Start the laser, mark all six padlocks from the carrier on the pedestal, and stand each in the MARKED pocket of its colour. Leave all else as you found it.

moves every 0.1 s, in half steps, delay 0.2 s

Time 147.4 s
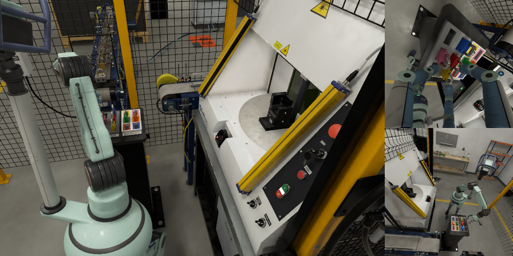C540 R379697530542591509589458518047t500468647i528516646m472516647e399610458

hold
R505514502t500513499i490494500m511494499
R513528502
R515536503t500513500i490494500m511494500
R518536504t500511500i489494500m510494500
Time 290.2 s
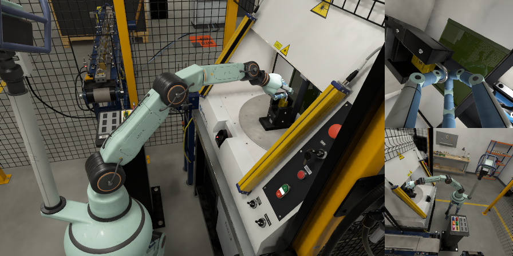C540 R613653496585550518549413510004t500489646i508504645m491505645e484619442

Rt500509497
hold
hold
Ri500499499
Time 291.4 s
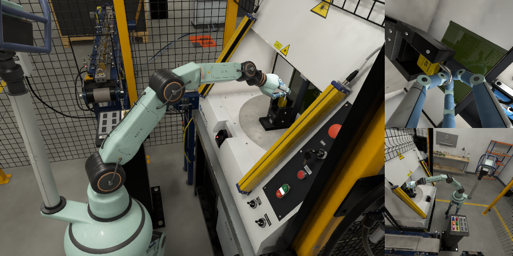C540 R607653495585550518549413510001t500495646i508506645m491506645e479613441

R409498489498500505500
R401498491498500505500
R398498495497502508500
R396500500498502513500
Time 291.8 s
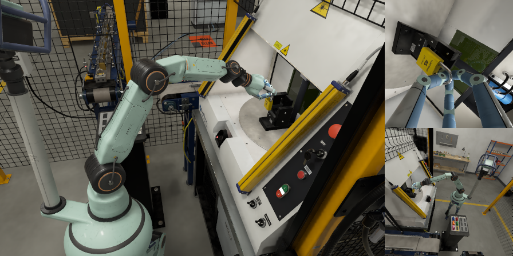C540 R588653492584551518550414511001t500495646i508506645m491506645e463601436

R396502505497500515500
R396502509496500518500
R394502513494500519500
R395502515495500521500
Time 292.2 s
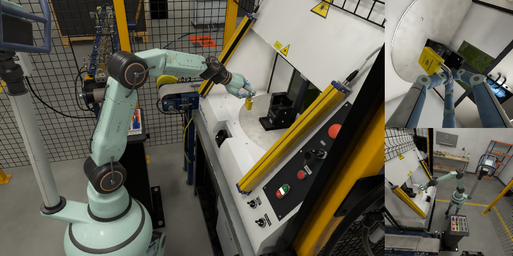C540 R565653493579559516558419512001t500495646i508506645m491506645e449594431

R396502517497500520500
R396504517497502520500
R397504518493502522500
R398504522493500522500
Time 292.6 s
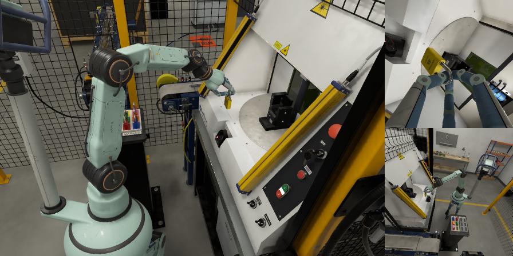C540 R541654496570570514568428514001t500495646i508506645m491506645e439590426

R398506525494500523500
R399508526492500524500
R400510530492500524500
R402510533491500525500
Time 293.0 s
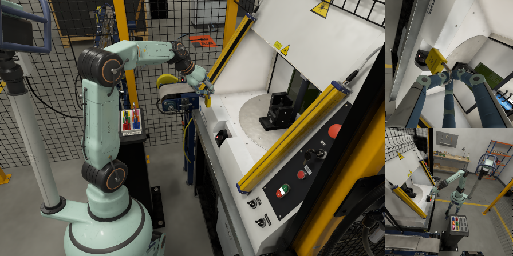C540 R519656501559580510578440517001t500495646i508506645m491506645e434589424

R401512536490500528500
R402514541490500528500
R405516543488500529500
R407518547488502529500
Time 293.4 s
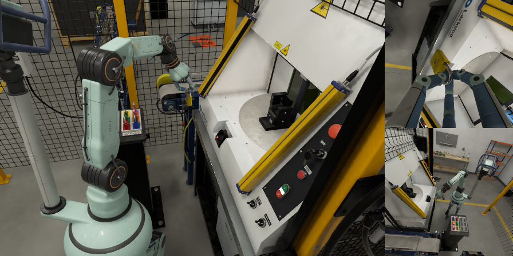C540 R497659508543590504588457520001t500495646i508506645m491506645e434590427

R409520550486502530500
R407522551486500530500
R408522553486500530500
R408522553486500530500
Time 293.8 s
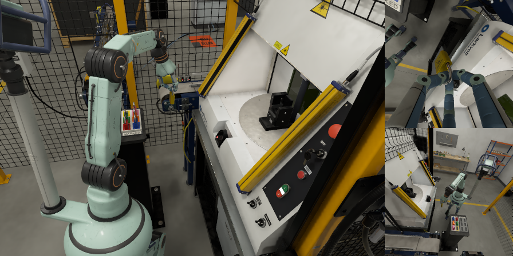C540 R477663518525597495595477522001t500495646i508506645m491506645e436594438

R411524554489500526500
R411524554490500523500
R408524553491500521500
R410524552493500517500
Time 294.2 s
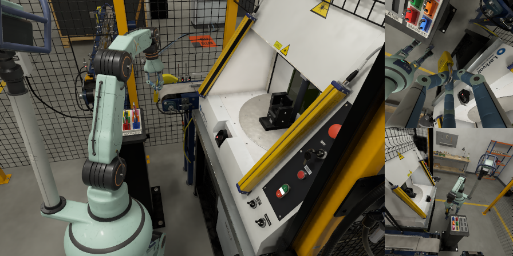C540 R456668529507599486597497523001t500495646i508506645m491506645e436602453

R412524551496500514500
R409526550496500509500
R412530548498500505500
R418536546500500504500
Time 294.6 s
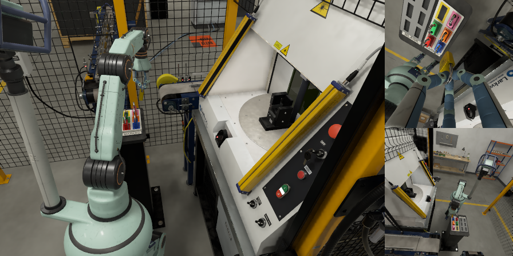C540 R437673540498598481597507523001t500495646i508506645m491506645e432612465

R427544541
R437552535
R449562527
R463568520
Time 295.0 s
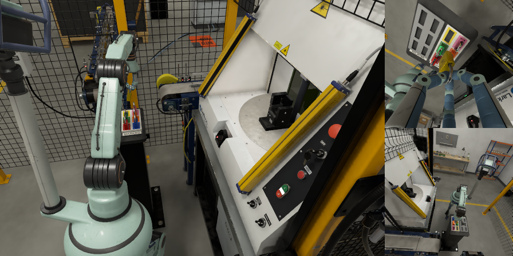C540 R420683549496598481597508523001t500495646i508506645m491506645e426622474

R477568512
R486566507
R491558505
R496546502
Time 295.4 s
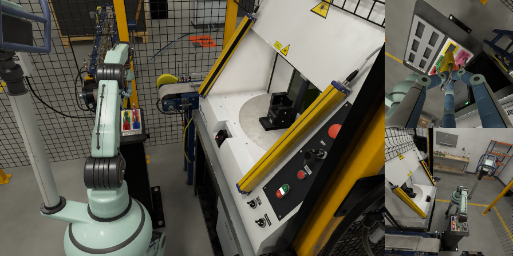C540 R414698552496598481597508523001t500495646i508506645m491506645e423627478

R500528500
R500514500
R500504500
R500502500
